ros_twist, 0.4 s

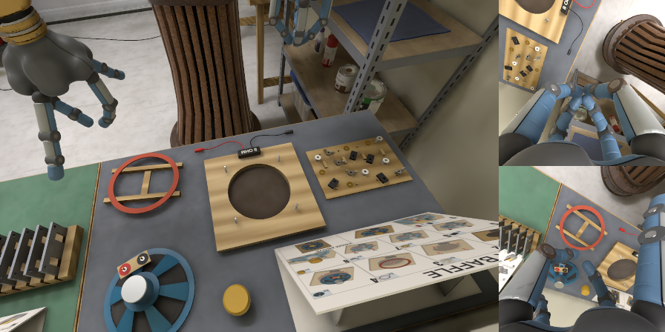R 698 -3 265, 0 0 -100, 0 100 0, 15, tips 0 -21 177, 140 0 163, 0 14 176, -140 0 163. L 396 416 280, 0 -1 -100, 0 -100 1, 9, tips 0 17 174, 11 1 173, 0 -11 173, -11 1 173. Base. Camera 1025 370 621, -55 -9 -83, -10 99 -4

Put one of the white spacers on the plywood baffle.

right_twist: {linear: {x: 0.000, y: 0.000, z: 0.000}, angular: {x: 0.00, y: 0.00, z: 0.00}}
right_gripper: {position: 0.017}
right_thumb: {thumb_x: 0.000, thumb_y: -0.011, thumb_z: 0.012}
right_index: {index_x: 0.001, index_y: 0.000, index_z: 0.001}
right_middle: {middle_x: 0.000, middle_y: 0.036, middle_z: 0.018}
right_ring: {ring_x: -0.001, ring_y: 0.000, ring_z: 0.001}
left_twist: {linear: {x: 0.000, y: 0.000, z: 0.000}, angular: {x: 0.00, y: 0.00, z: 0.00}}
left_gripper: {position: 0.025}
left_thumb: {thumb_x: 0.000, thumb_y: 0.039, thumb_z: 0.030}
left_index: {index_x: 0.070, index_y: 0.001, index_z: 0.044}
left_middle: {middle_x: 0.000, middle_y: -0.069, middle_z: 0.045}
left_ring: {ring_x: -0.070, ring_y: 0.001, ring_z: 0.044}
cmd_vel: {linear: {x: 0.000, y: 0.000}, angular: {z: 0.000}}
